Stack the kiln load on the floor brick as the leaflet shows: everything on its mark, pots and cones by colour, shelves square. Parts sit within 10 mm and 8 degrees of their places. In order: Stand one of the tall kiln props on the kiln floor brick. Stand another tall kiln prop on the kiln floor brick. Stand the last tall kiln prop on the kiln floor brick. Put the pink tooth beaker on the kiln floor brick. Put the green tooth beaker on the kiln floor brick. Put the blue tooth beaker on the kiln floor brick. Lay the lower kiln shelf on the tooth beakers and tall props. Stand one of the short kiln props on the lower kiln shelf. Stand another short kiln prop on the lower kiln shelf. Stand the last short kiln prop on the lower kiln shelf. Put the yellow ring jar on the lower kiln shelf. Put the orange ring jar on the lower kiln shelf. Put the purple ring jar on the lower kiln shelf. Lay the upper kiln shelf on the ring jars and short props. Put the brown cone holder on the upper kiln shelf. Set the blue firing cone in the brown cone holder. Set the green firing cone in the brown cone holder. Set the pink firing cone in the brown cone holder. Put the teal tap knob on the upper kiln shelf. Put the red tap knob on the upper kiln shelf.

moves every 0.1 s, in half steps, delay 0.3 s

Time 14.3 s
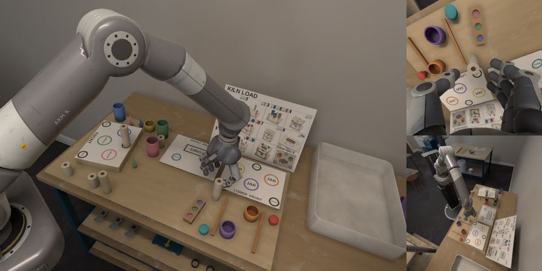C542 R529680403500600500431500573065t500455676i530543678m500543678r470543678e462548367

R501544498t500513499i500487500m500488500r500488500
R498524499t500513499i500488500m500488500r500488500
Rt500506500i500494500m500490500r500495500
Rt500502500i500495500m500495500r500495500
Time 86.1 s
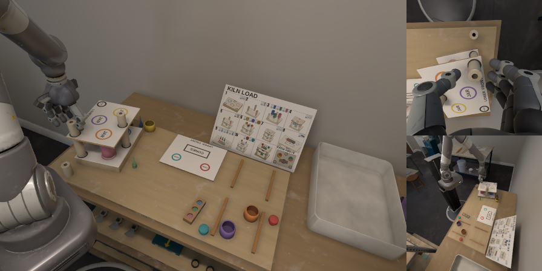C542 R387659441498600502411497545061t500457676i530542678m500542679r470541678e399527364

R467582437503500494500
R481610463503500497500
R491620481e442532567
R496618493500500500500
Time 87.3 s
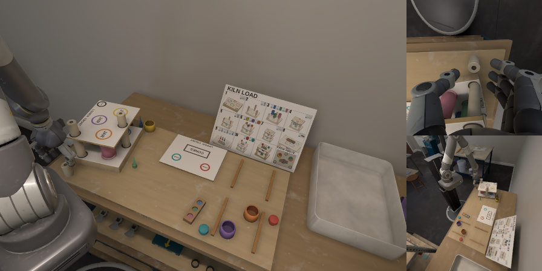C542 R377691422504600507411500545064t500455676i530543678m500543679r470543678e386534374

R501524501t500503500i500498500m500497500r500497500
R501548504t500511500i500489500m500488500r500489500
R500554503t500512500i500488500m500487500r500488500
R500544500t500513500i500488500m500487500r500488500
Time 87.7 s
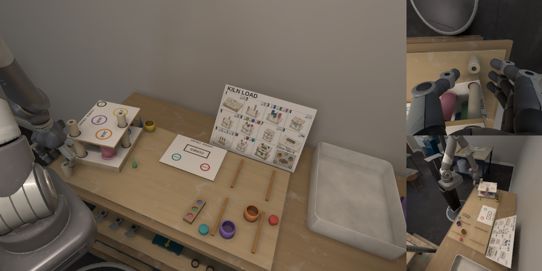C542 R378692422503600507411500545064t500455676i530543678m500543679r470543678e386535374

R501524499t500513500i500488500m500487500r500488500
Rt500504499i500499500m500498499r500498500
Rt500512496i500494498m500493497r500494498
Rt500521492i500490497m500488496r500490497
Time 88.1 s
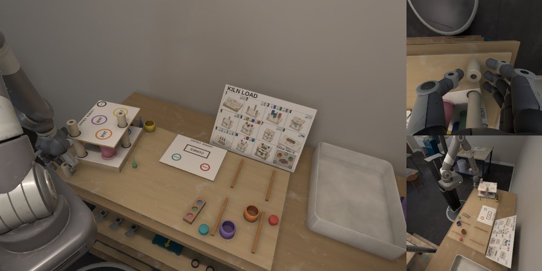C542 R378702422504600507411500545042t500466676i530532678m500531679r470531678e383541383

R500496500t500527489i500485496m500483495r500485496
R500482497t500523491m500482495r500489497
R500462492t500520492i500492498m500475492r500492498
R497430486i500495499m500471491r500495499
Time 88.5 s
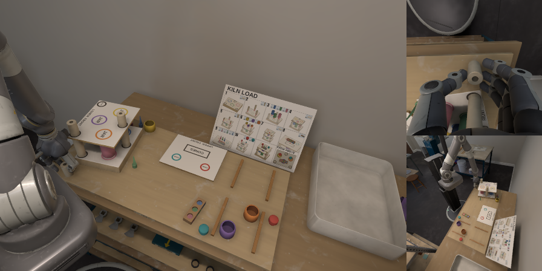C542 R378703422503600507411500545028t500475674i530523677m500527678r470523677e383542383

R496404482t500515495i500498500r500498500
R498384483t500512496i500500501m500476494r500500501
R499372487t500510497i500503501m500478494r500503501
R502368496t500507498i500504502m500480495r500504502
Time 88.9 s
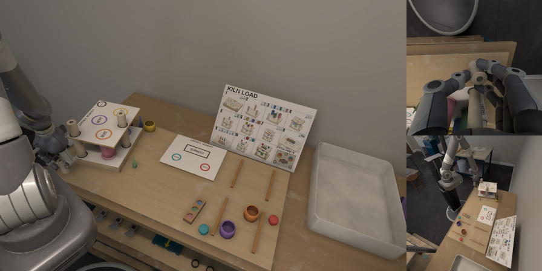C542 R377695421503600507411500545027t500482673i530511674m500532680r470511674e385536376

R504370507t500504499i500505502m500482495r500505502
R509374530t500503500i500505502m500483496r500505502
R514384553t500502499i500505501m500485496r500505501
R524412583t500502499i500504501m500487496r500504501
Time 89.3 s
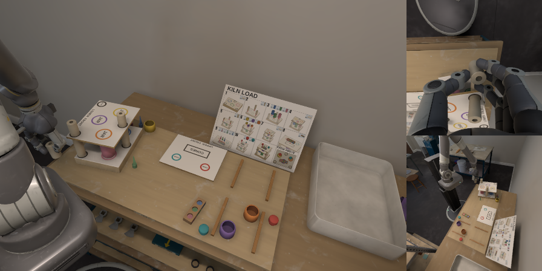C542 R377668418503600508411499545027t500480674i530513675m500531680r470512675e398523353

R529444608t500502499i500503501m500489497r500503501
R531480625t500504499m500487496e456520578
R532506629t500509498i500499500m500486496r500499500
R533520627t500512496i500497499m500485495r500497499
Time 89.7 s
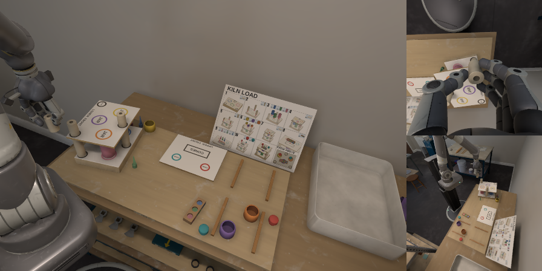C542 R380643429503600508411499545029t500475676i530518677m500527679r470518677e405521345

R535526627
R534530625t500511496m500487496
R533536624t500509497
R529542614t500508498i500501500r500501500e491568595
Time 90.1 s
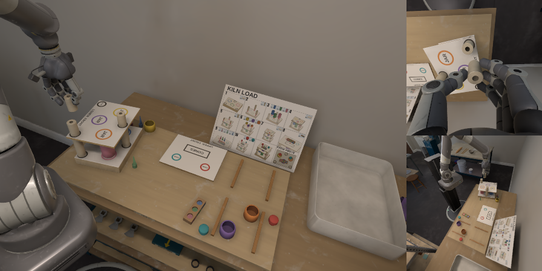C542 R387642456503600506411500545028t500475676i530519677m500526679r470518677e397527365

R527546601e494568583
R518546568
R510540537t500508498m500486496
R504528513
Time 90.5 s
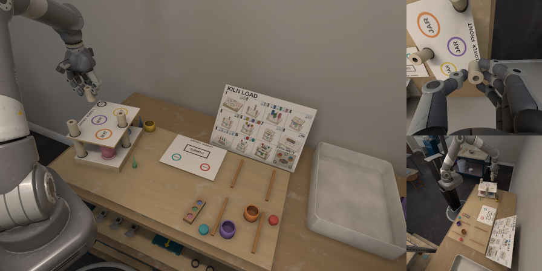C542 R395650483504600506411501545028t500476676i530517676m500527679r470516676e394541388

R500516503
R500508500
Rt500507498m500488497
hold
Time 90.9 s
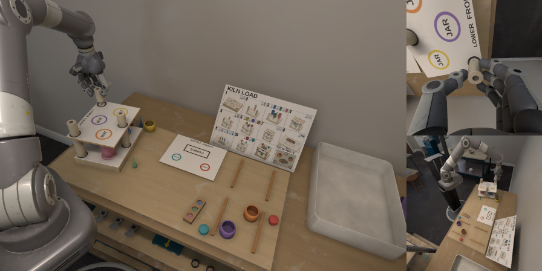C542 R397659493503600506411500545028t500475676i530518676m500527679r470517677e394550398

hold
R504508499501500504500t500503499m500494498
R507518499503500509500t500501500m500499500
R507516499t500498500i500502500m500501500r500502500
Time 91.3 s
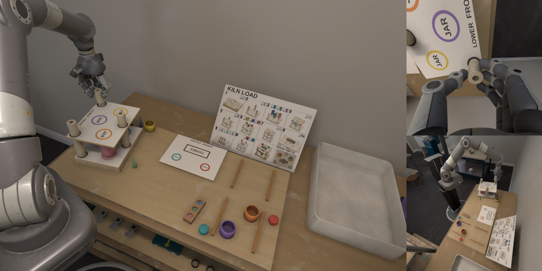C542 R397660493503600507411500545028t500475676i530518676m500527679r470517677e394550398

R503508497t500497500i500503500m500502500r500503500
Rt500496499i500505500m500503499r500505500
R499502499t500492500i500509501m500507499r500510501
Rt500486500i500516501m500512499r500517501
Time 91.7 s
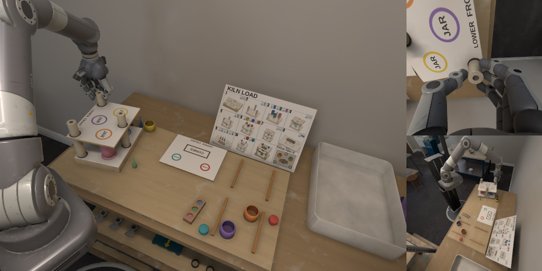C542 R398663493500600508411496545032t500473677i530519676m500529680r470519677e396550398

Rt500489500i500515501m500508499r500515501
R500498500
Rr500505501
Rt500498499i500503500r500503500
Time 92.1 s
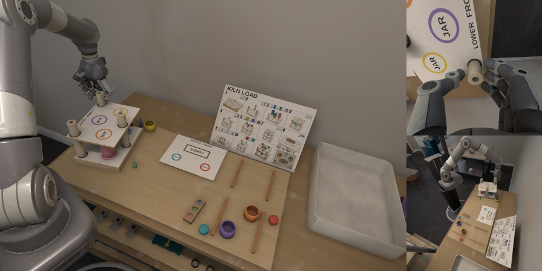C542 R398663492500600508411496545049t500464676i530531677m500537679r470531677e396550398

R501482499t500490499i500510500m500509500r500510500
R501458499t500484500i500516500m500515500r500516500
R511434503497506503500
R528424506494516503500
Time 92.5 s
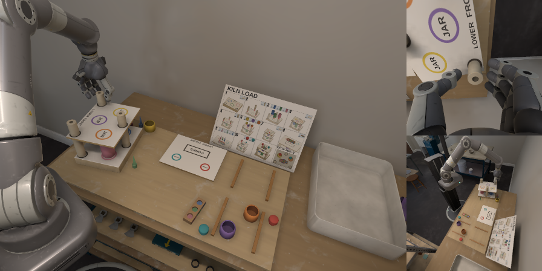C542 R398663492500600508411496545057t500459676i530538678m500539678r470538678e396550398

R556450515489532505500
R583490520484550510500
R596516525483558514500
R598518525484558515500e548558553
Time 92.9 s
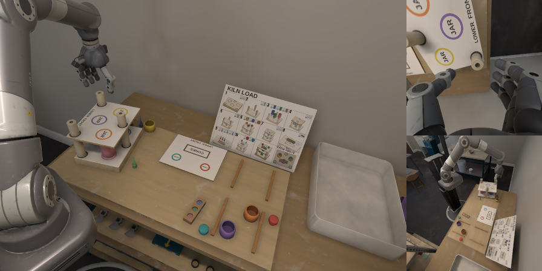C542 R402649494499600506415496553085t500445676i530553678m500553678r470553678e398547396

R599516522487558515500
R599516522488560517500
R599518522490560518500
R599520522494558520500
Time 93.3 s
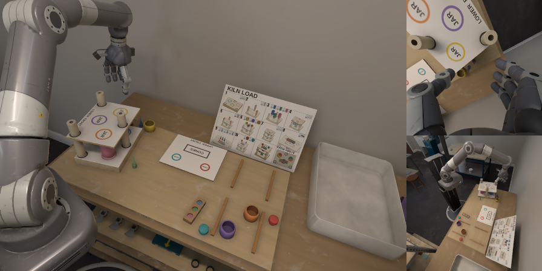C542 R423651498489599496446497584086t500444676i530553678m500554678r470553678e407557406

R592530518497556520500
R583544512498552518500
R551578501500536511500
R514608489501518504500
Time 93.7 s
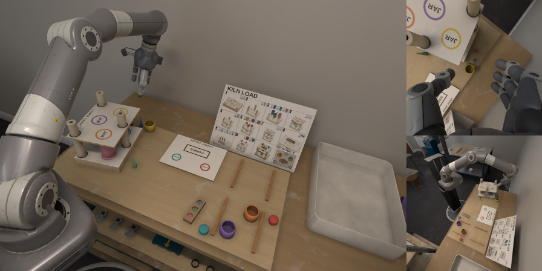C542 R444655503473596498489499599086t500444676i530553678m500554678r470554678e423570414

R489622483501506501500e490522513
R483620483e487528515
R488600484e490526512
R490574487
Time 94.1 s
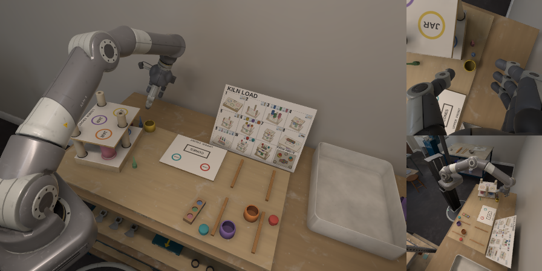C542 R453674502466594504512501599086t500444676i530554678m500554678r470554678e433578416

R492548491
R494526494
R497510497
hold
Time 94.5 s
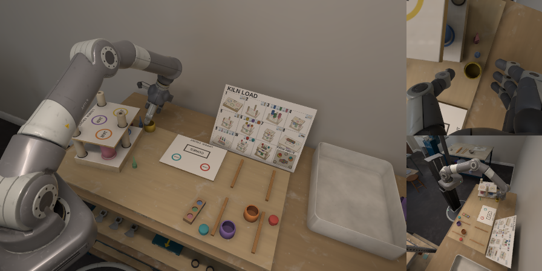C542 R450695499466594504512500599086t500444676i530554678m500554678r470554678e431585420

R500500500
hold
Rt500502500i500497501m500497500r500498500
R500512500t500511500i500489501m500489500r500489500
R500526500t500512500i500488500m500488500r500488500
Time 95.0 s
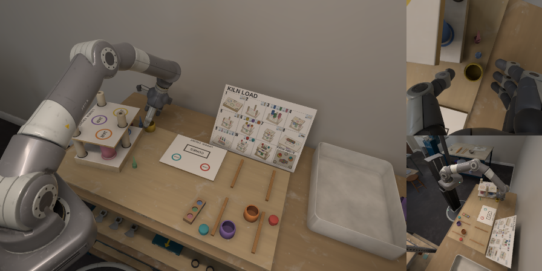C542 R450696499466594504512500599086t500444676i530554678m500554678r470554678e431585420

R500540500t500512500i500488500m500488500r500488500
R500546500t500512500i500488500m500488500r500488500
R500542500t500508500i500495500m500494500r500494500
R500530500t500507498i500497499
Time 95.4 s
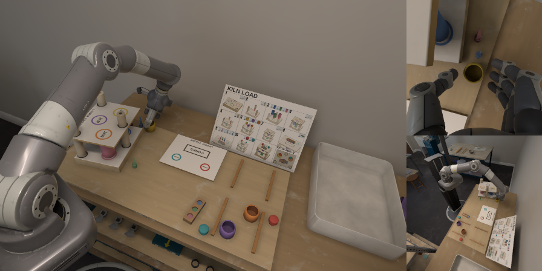C542 R450700499466594504512500599068t500453676i530544678m500544678r470544678e431587420

R501516499t500502500i500498500m500498500r500498500
Rt500505499r500497499
R500500500t500515497i500492499m500492498r500492498
Rt500525492i500487497m500486497r500487497
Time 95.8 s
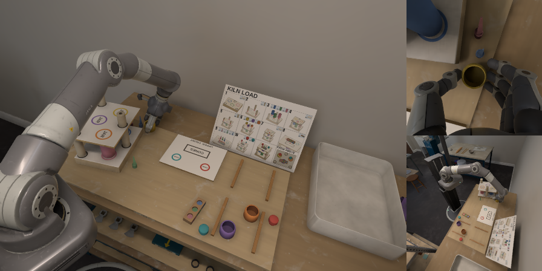C542 R449708499466594504512500599051t500462676i530536678m500536678r470536678e433593422

R500500500t500526491i500487496m500484496r500487497
Rt500521493i500490498m500479496r500490498
R501496501t500514497i500497500m500482497r500494499
R503480503t500508499i500502502m500485498r500498501
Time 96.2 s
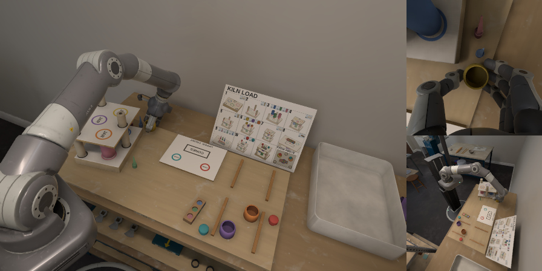C542 R450708499466594504512500599046t500469674i530526676m500539678r470527676e433593422

R506456506t500505500i500504501m500487498r500500501
R510428510t500502500i500505501m500489498r500502500
R511406514t500501500r500503501e496466490
R512386516t500501500i500503501m500491499r500504501e496460487
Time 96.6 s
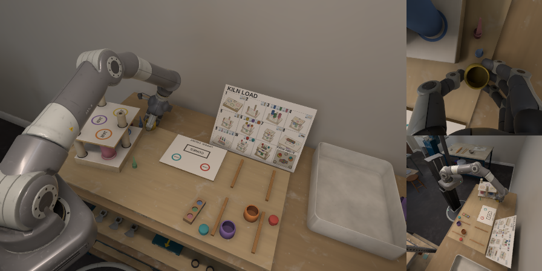C542 R450704500466594504512500599047t500469675i530525677m500539679r470527677e433591421

R505378511499502501500t500501500i500503501m500492499e496456484
R497376503500508500500t500501500m500493499
R480388488500516500500
R457412469499524501500t500501500m500494499r500501500
